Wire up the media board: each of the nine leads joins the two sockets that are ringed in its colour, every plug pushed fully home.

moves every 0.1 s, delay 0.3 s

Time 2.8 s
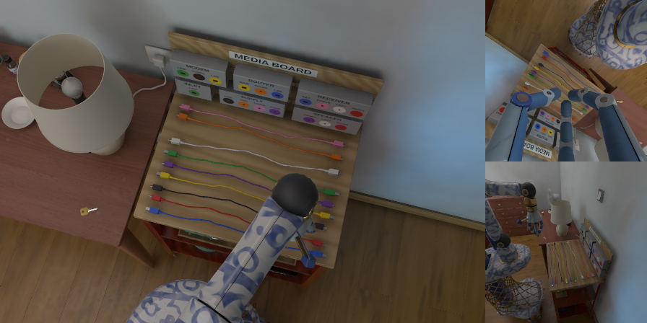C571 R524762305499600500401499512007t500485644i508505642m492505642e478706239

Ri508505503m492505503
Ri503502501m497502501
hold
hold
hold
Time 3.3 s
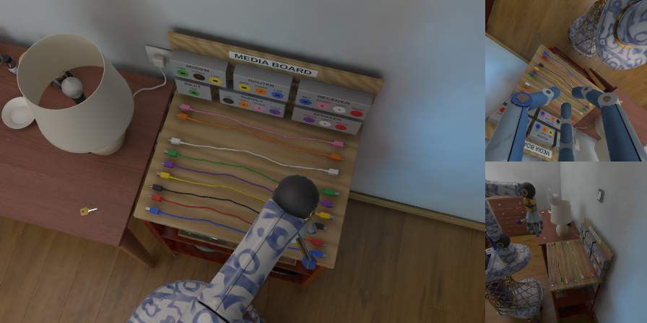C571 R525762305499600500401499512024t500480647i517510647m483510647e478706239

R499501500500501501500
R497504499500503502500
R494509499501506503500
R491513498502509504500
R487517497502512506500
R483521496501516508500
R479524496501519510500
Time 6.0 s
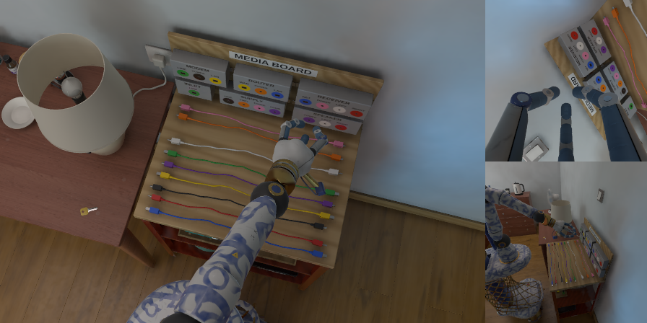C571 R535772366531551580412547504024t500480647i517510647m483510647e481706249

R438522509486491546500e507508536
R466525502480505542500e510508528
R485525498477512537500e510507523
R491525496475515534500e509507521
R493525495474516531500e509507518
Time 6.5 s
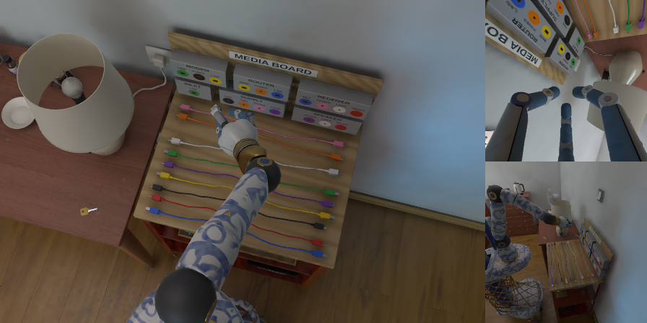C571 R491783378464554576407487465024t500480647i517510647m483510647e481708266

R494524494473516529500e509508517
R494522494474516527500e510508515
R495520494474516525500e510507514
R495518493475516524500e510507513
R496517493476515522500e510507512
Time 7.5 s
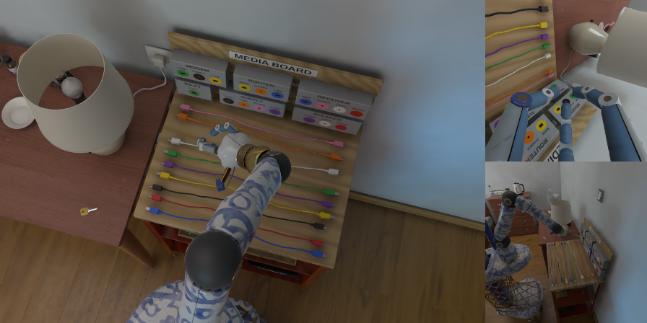C571 R483806371440563549469425559024t500480647i517510647m483510647e491716283

R498508495485509510500e507505505
R498506496487508509500e506504504
R499505496489506507500e505503504
R500504497492504505500e504503503
R499503498494503504500
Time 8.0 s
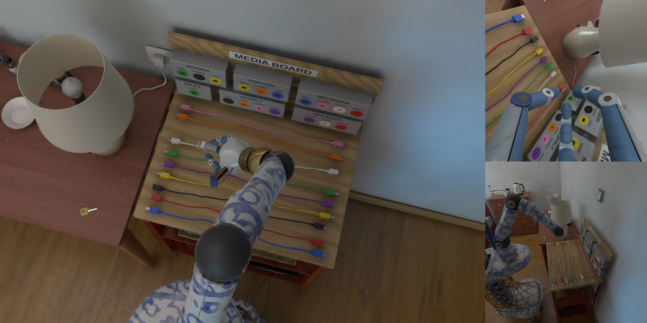C571 R482811367434563541498445583024t500480647i517510647m483510647e495719286

R499501498496502502500
R500500499
hold
hold
R494513512504500507500
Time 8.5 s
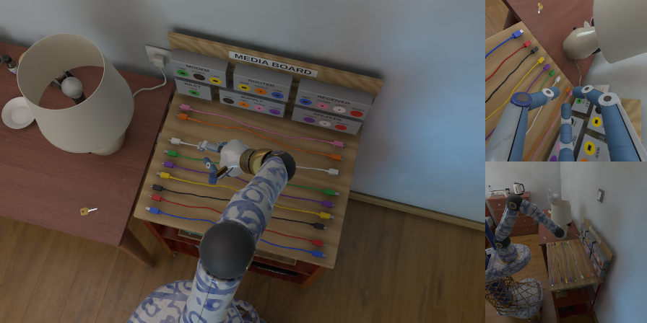C571 R481812366432563537508455589024t500480647i517510647m483510647e497720288

R488526525508500514500
R487534536508501515500
R487535539507501512500
R487536541
R487536542501501500500
R486536541497501494500
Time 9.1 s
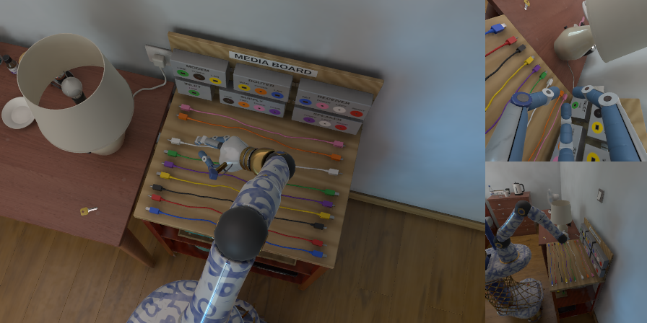C571 R478819373425552541513451586024t500480647i517510647m483510647e504730299

R487536539495501489500
R490535535494501487500
R493533530494501489500
R496528521497501493500
R499522512499501496500
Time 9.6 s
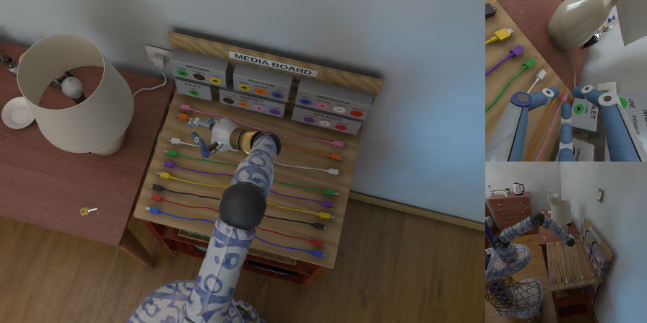C571 R470840396425552541513451586024t500480647i517510647m483510647e502751316

R500512505
hold
hold
hold
R492503509
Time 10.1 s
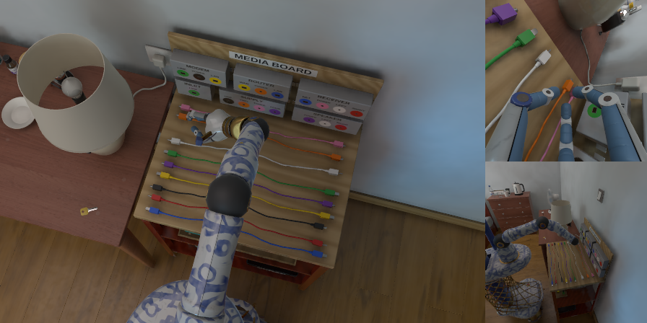C571 R469853406431562538508455589024t500480647i517510647m483510647e496762323

R484506518500500499500
R480508521
R482509518
R487510512500500500500
R492511506
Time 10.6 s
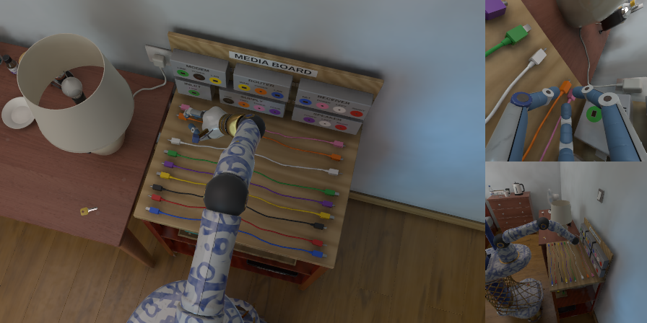C571 R465855410432563538508455589024t500480647i517510647m483510647e493765324

R496509501
R498507499
hold
hold
hold
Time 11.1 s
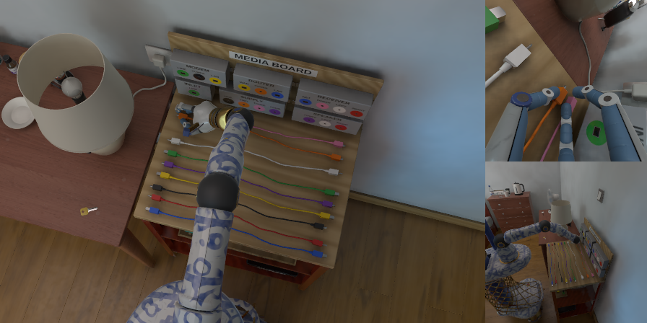C571 R459860415432563537507455589024t500480647i517510647m483510647e490773327

R500501500
R500502500
R500500500
hold
Rt500498501
hold
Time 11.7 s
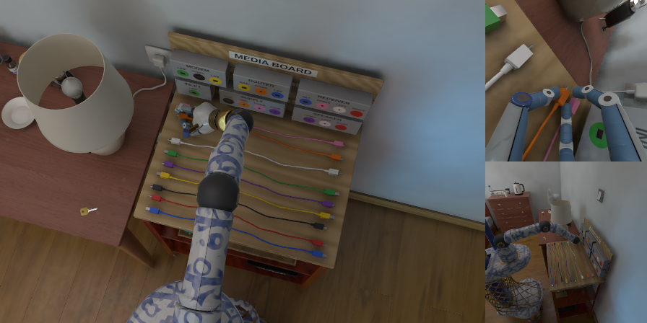C571 R459861415432563538508455589023t500481646i517510647m483510647e490774327

hold
hold
Rt500500501i499499500m501499500
R500501500t500504500i496497500m504497500
R500502500t500505500
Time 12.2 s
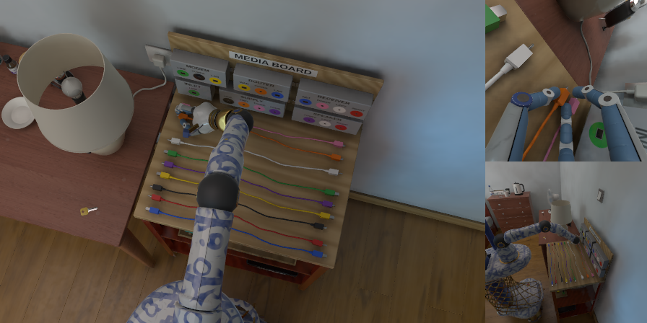C571 R459861415432563538508455589024t500481646i517510647m483510647e490773327

Rt500503499i497498499m503498499
Rt500507497i492495496m508495496
Rt500511495i487493493m514492492
Rt500506498i494497497m508495496
R500500500
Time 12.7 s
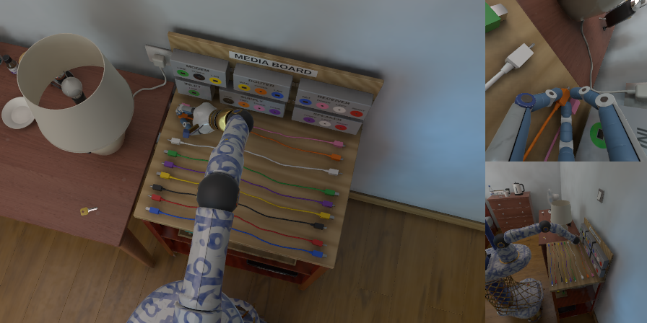C571 R459861415432563538508455589016t500485646i513507646m486509647e490774327

hold
Rt500507497i498499500m507492496
R500499500t500506497i499499500m506493496
R499492498i499500500m506493497
R499484495500501500500t500507497i498499499m508492496
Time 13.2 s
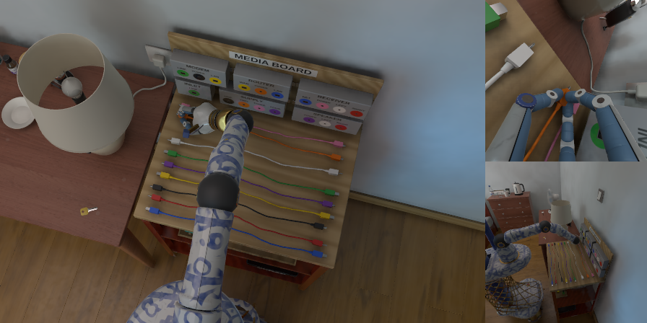C571 R459861415432563538508455589008t500486646i506504642m489510646e490774327

R502477490500505500500t500508496i496498497m509491494
R507473485501510501500
R513471481501516503500i497498498
R517470479501521503500i498499499
R519470477501524503500
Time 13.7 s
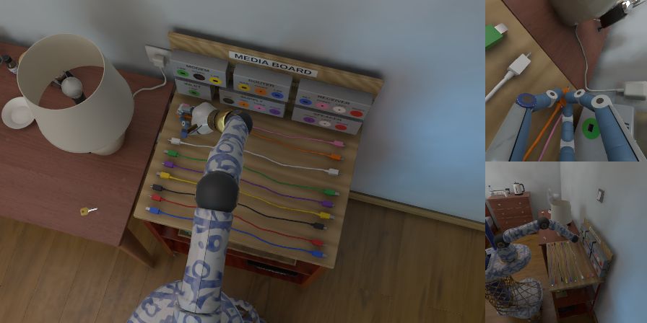C571 R460854412434563541512455588007t500486646i505503642m490509646e489766325

R520471476501526503500t500509496i498498499m510491494
R520472477500526504500i499499499m509491494
R519472477500526504500t500510495i497498498m510490493
R519472478501526503500t500511494i496497497m512489492
R520473479501526503500t500513493i494496496m514488490
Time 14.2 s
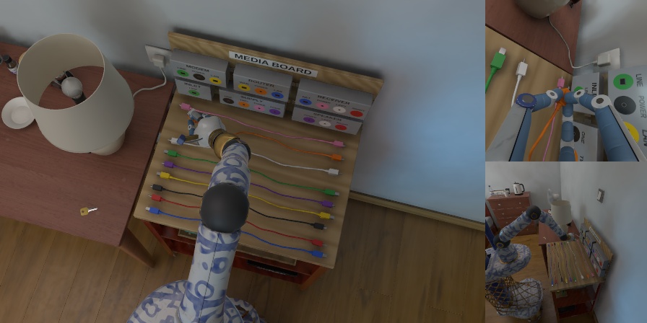C571 R470839401454558567550454574006t500486646i505503642m490509646e494740311

R521480483502526504500
R521491489504525503500i495497497
R521511500507524502500
R521529510508524501500
R522541518505524500500e473538540
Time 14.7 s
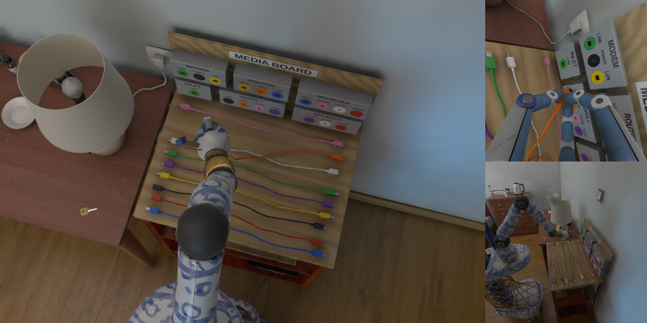C571 R482826391486554583580457542005t500487646i504502641m490509645e486724297

R522545523501523500500e474542539
R519540527497519501500e479538531
R516530529495515502500
R512517526496509501500
R506507522498504500500i496497498m513487490
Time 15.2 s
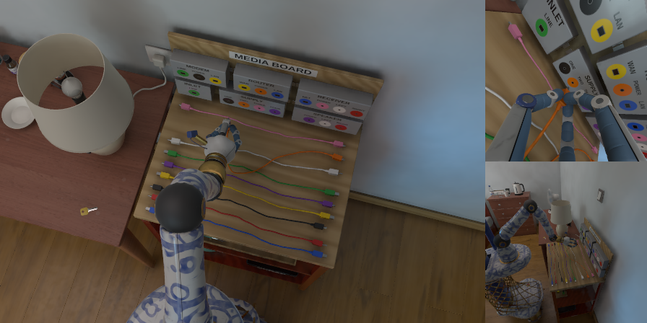C571 R494843398520549585590457503005t500487646i504502641m490509645e474736310

R503502513500502500500
Rt500510495i499499500m511488492
R500500501t500508496i501500501m509490494
hold
hold
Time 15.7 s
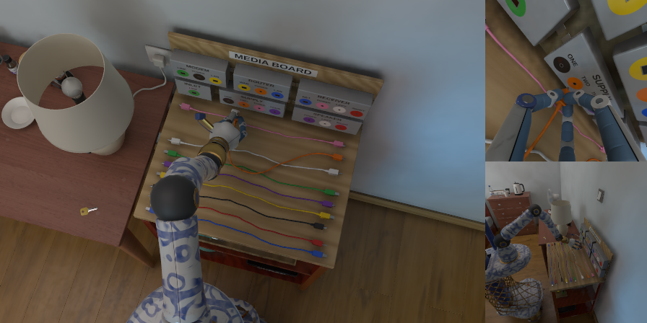C571 R499849408529553579591458494005t500487646i504502641m490509645e470746317

Rm508489494
hold
hold
R503500502501500500500
R506500504
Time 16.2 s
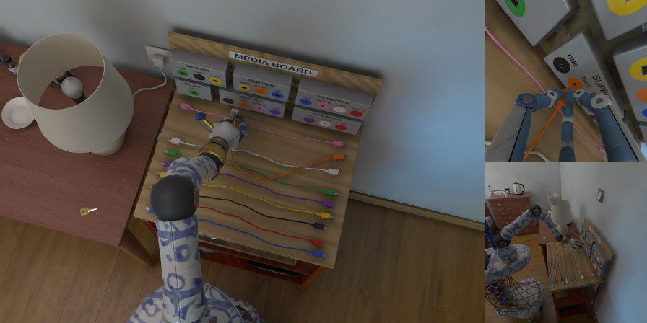C571 R499849408529553580591458494006t500486646i505502642m490509646e469747318

R508500505502501500500
R508500504
R506500505
R503500507
R502500507
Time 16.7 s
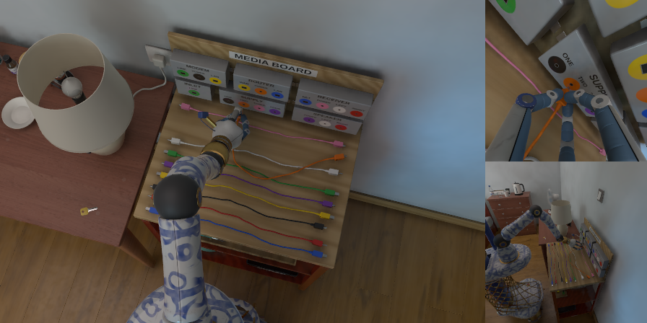C571 R501850410530551580591458492006t500486646i505502642m490509646e471748318

R502500506
R502500505
R501500504501500499500t500509495i496499497m509489493
R501499504t500511495i495498497m511488492
Rt500512494i494497496m512487491
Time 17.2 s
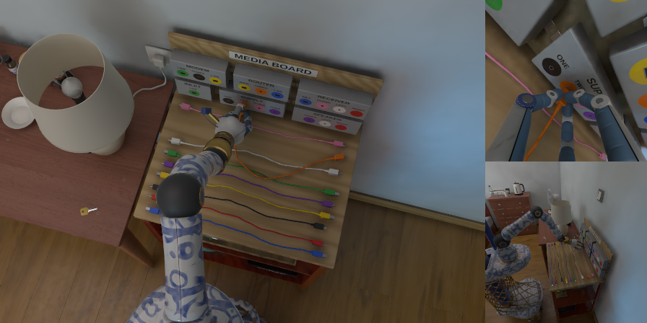C571 R503850413530551580591458492006t500486646i505502642m490509645e472750319

Rt499513493m513487490
R501500502500500500500
hold
hold
R501500504
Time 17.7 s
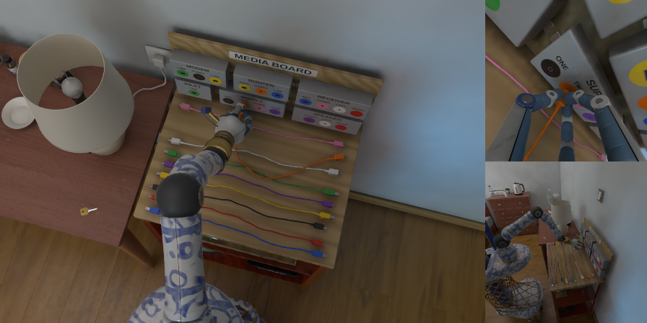C571 R503850413531550581590458492005t500486646i504502641m490508645e472750320

R501500505
R502500506
R502500507t499512494i497496498m514488491
R503500507
R502501506
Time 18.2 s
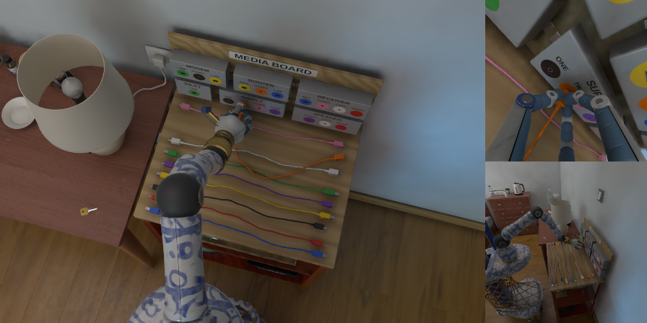C571 R503850414531551581590458492005t500487645i503502641m489508645e472751320

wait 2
R502501505
hold
R502501506
hold
Rt499512494m515488490
hold
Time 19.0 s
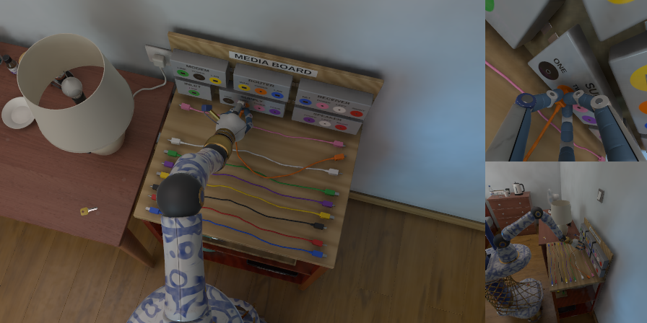C571 R503850415531551581590458492005t500487645i503502641m489509645e472751320

hold
R501500502t500506497i499498499m508493495
R500500499t500499500i499500500m500499500
Ri501501500m499500500
R500500499t500499500m498500500
R500500497501499500500t500498500i503502500m498500500
R499500493502497499500t500497500i503502500m498501500
R498499487504496498500m498501499
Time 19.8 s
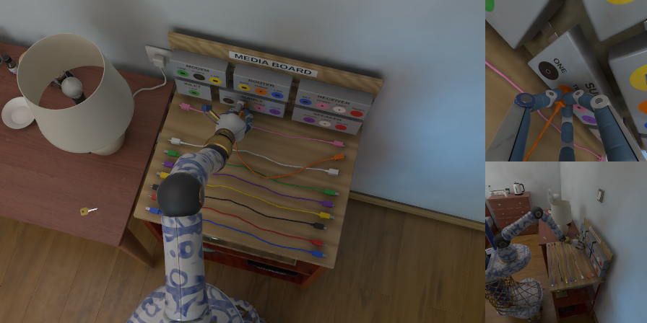C571 R503850415531551581590458492007t500485646i504502641m488510646e472751320

R496496482505495498500m499500500
R495490478505494497500t500499500i504502502
R495485476504494497500t500499500i507504503m498500501
R494486478503496499500t500498501i508505504m498500501
R495490483i507504504m498500501
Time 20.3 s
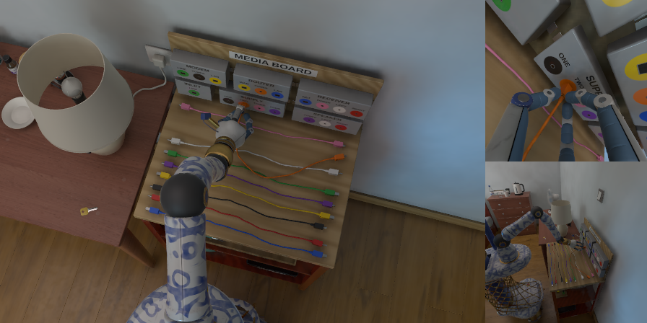C571 R503849411528547584590457494013t500482646i507504641m486511645e474749319

R497496490i505503503m498500501
hold
R500500500
Ri501501500
R502500498500502500500
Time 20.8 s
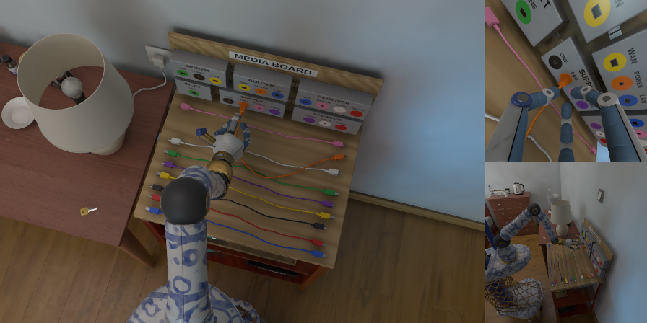C571 R500843400523541588589454498022t500480647i516509646m484510646e475742315

R512500490501509500500
R523499482502518501500
R533501479502524502500e487502501
R539503481501526502500e488505503
R543506485500528502500
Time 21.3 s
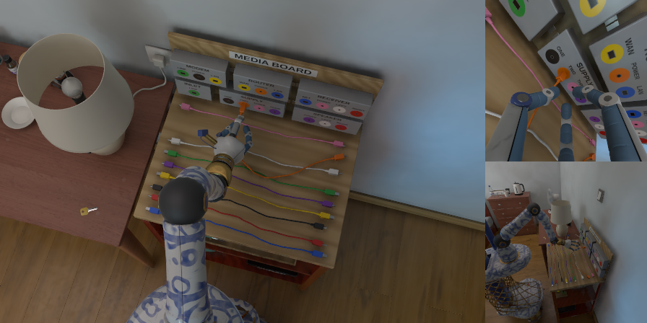C571 R503843397531541586589455490024t500480647i517510646m483510647e474742315

R545507487499528503500
R546507488497528503500
R545507489496528504500
R544505490496527505500
R543502490496527507500
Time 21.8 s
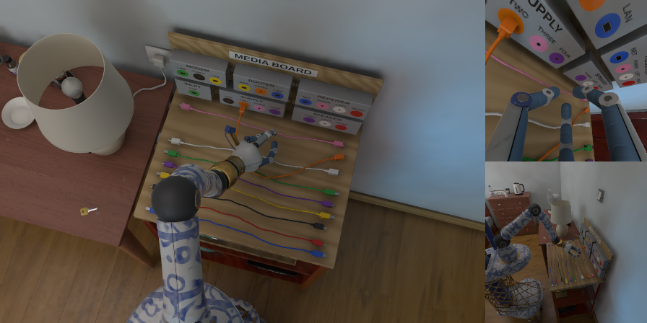C571 R526846388565542563576458450024t500480647i517510646m483510647e470745317

R543497490495526508500
R541495490495525509500
R536501491496523509500
R529509493497519508500
R518516495498512505500
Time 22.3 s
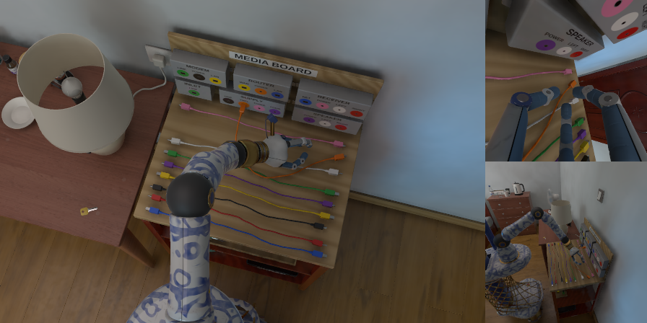C571 R549847382581554523549460423024t500480647i517510646m483510647e477750320

R508517497499506502500
R502511499
hold
hold
hold
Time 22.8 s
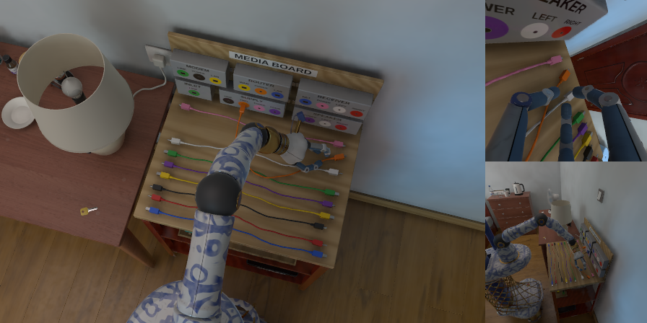C571 R560853379578562501533460414024t500480647i517510646m483510647e491758322

R510502502499499501500
R521504503497498501500
R527506504496498500500
R526506505497498500500
R522507504498498500500
R517508502498498500500
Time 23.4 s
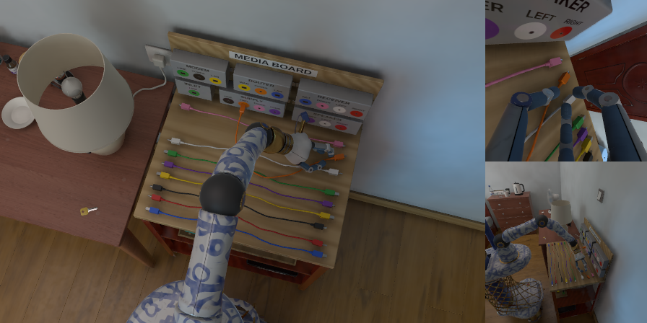C571 R564854379578563501534459415024t500480647i517510646m483510647e494760323

R510509502
R504509501
R501507501
R500506501
Rm498499500
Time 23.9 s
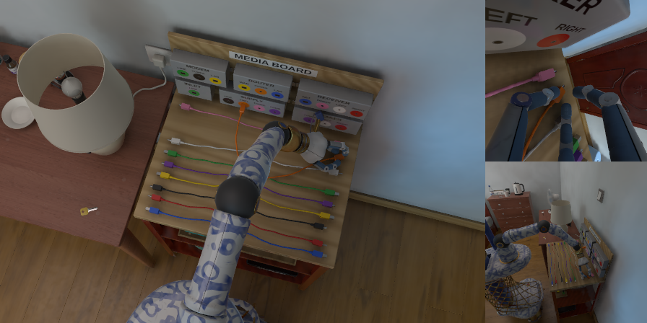C571 R574858381578563500536455418024t500480647i517510646m483510647e500768323

hold
Rm495499501
hold
Rm497500501
hold
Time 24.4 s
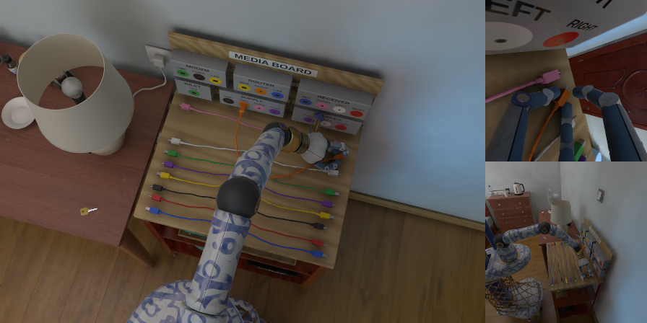C571 R575861382578563500537455418023t500480647i517510646m485510646e501770324

hold
Rt500503500i498498500m503499500
Rt500504500i496498500m505498500
R500501500t500504500i496498500m506498499
Rt500501500i499499500m503499499
Rt500505497i493496496m508496495
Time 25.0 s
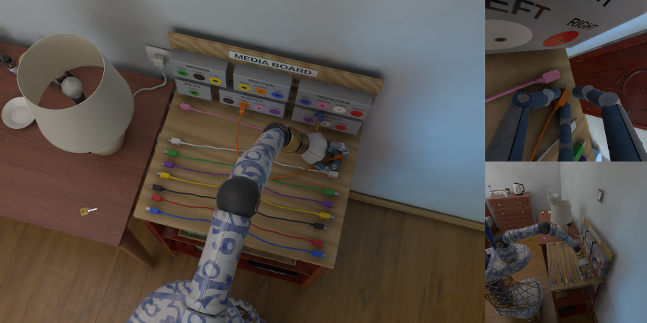C571 R575861382578563500537455418022t500482646i517510646m482509647e501770324

Rt500510495i487493493m513491492
Rt500513494i485492491m515490491
Rt500507497i495497497m507492496
R500500500i502501501m505492497
Rt500507496i502500501m507491495
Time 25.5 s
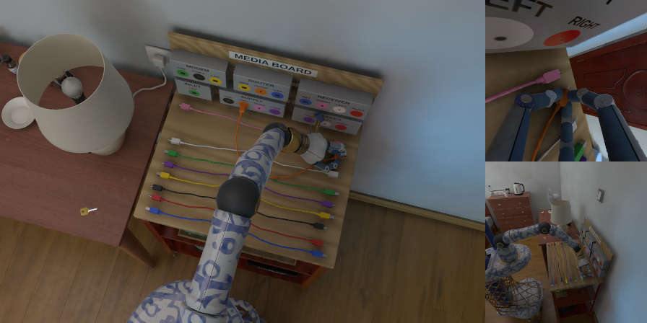C571 R575861382578563500537455418008t500486645i506504642m489509645e501770324

Rm508490495
Rt500505498i501500501m505492497
Rt500504499i502501502m503493498
R500498500t500504498
R498491500
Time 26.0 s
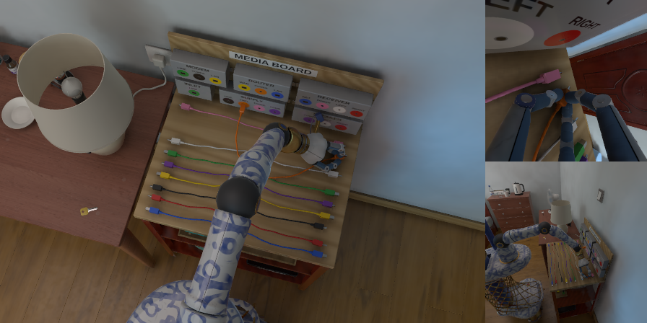C571 R575861382578563500537455418008t500486645i506503642m488509645e501770324

R495483500500498500500m503493497
R488475501501494499500
R480470502502490498500
R469469504502484497500
R459471506503479496500
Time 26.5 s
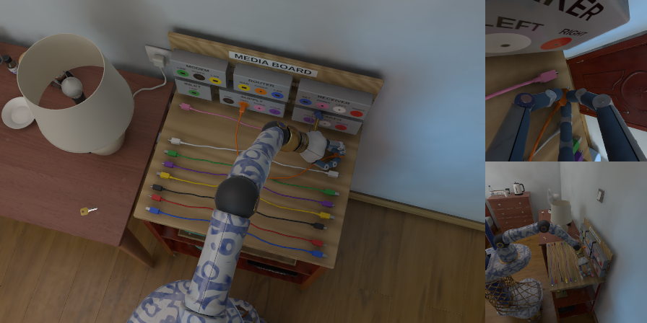C571 R573856382578563502538455419010t500485646i508504643m487507646e500767323

R454473508504477496500
R452476510504476497500
R451477511503475498500
R451477511503475499500t500506498i499500499m505494497
R451476509503475499500
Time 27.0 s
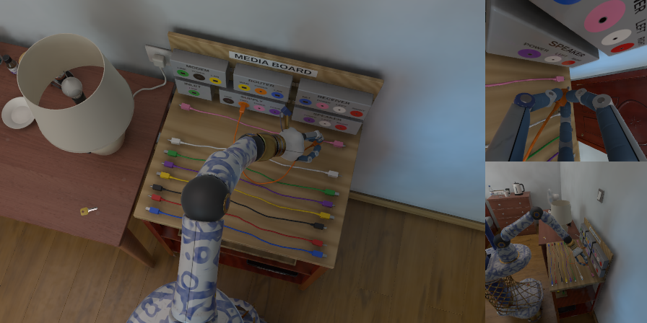C571 R554841386575557533561457434010t500485646i508504643m486507646e485746317

R451477509502475500500t500507497i498499498m507493496
R452477511502475500500t500508496i497498498m509492495
R456479515502476500500t500510495i496498497m510491493
R466482520501479500500t500511495i495497497m512489493
R478486524500484500500t500512494i495497497m513488492
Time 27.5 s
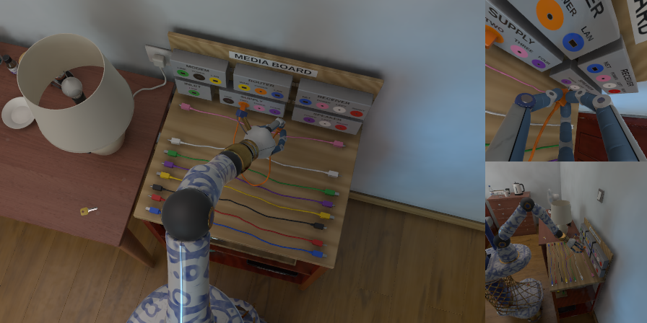C571 R527829391553554565584458466009t500486646i506504642m486507646e478731306

R491492524500490500500m512488492
R499496520i497498498
R501499511
R500499504t500508496i502501501m507490495
hold
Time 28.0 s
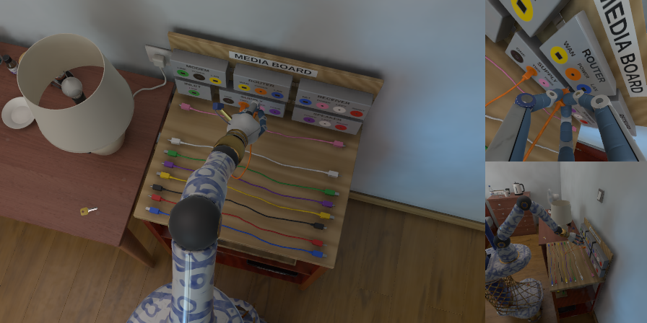C571 R513822401533553578590458490005t500486646i503501640m487508646e482727301

hold
Ri500501501
Rt500506497i503502502m503492497
R501500501500499501500t500505497m503493497
R502500503498499501500
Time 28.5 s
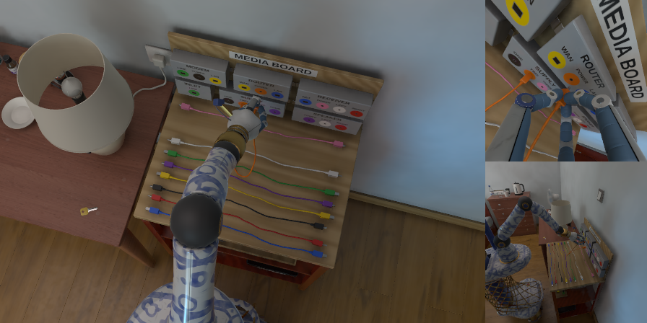C571 R513822404532553578591459491007t500486646i505502641m487508646e483728302

R503500506495499501500t500505498i502501501
R502500508494498501500
R502500508495498501500
R502500507497499501500
R502499507
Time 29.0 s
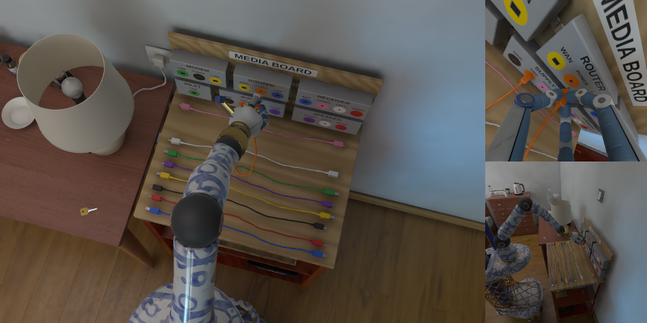C571 R514822406530557576591460494010t500486646i507504643m486507646e483728303

R502500507
R502500506
R501500505
R501499505
Rt500506497i498499499m507493496
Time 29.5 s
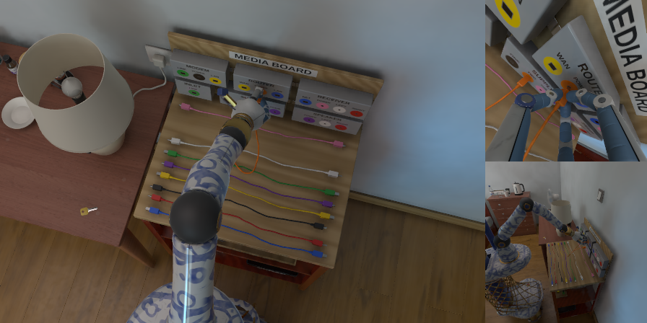C571 R515822410529560575592460497010t500486646i508505643m486507646e482730304

Rt500507496i497498498m509493495
Rt500508496i495497497m511492494
R501500501t500509495i495497497m513491493
Rt500511495i494497497m515490492
Rm515489491
